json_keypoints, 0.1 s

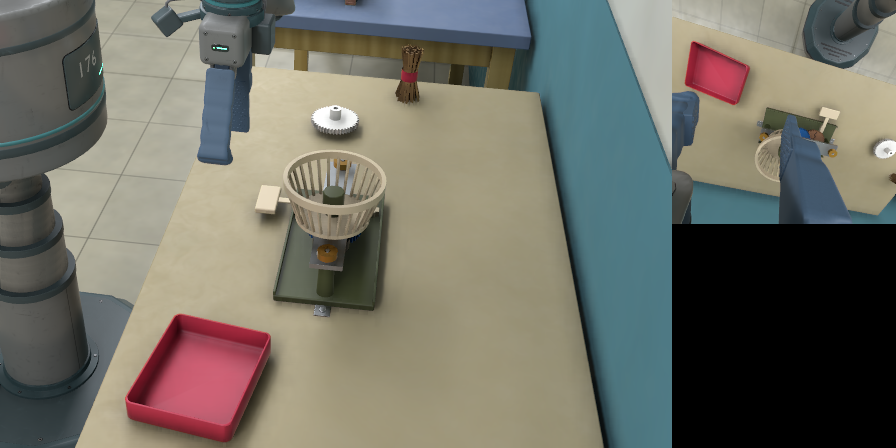R 456 -292 235, 0 0 -100, 0 100 0, 90. Camera 656 -1173 771, -7 80 -60, 99 12 5
{"arm": {"points": [456.0, -292.0, 354.8, 455.9, -346.9, 234.8, 455.9, -236.9, 234.9]}}

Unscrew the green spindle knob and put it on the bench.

{"arm": {"points": [456.0, -292.0, 354.4, 455.9, -346.9, 234.4, 455.9, -236.9, 234.5]}}
